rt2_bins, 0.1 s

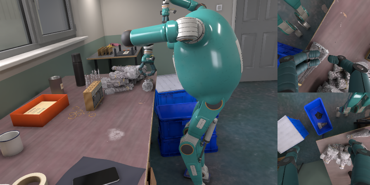R 298 -451 1141, 0 0 -100, 0 100 0, 126, tips 0 -75 146, 12 74 147, -12 74 147. L 351 -30 860, 3 31 -95, 72 65 23, 18, tips 0 18 129, 12 -17 131, -12 -17 131. Base. Camera -108 1318 1273, 34 -87 -35, -94 -34 -8

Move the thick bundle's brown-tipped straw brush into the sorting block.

0 128 128 128 128 128 128 0 128 128 128 128 128 128 128 128 128 124 123 125 128 128 104 219 128 128 128 128 128 128 128 128 128 128 128 128
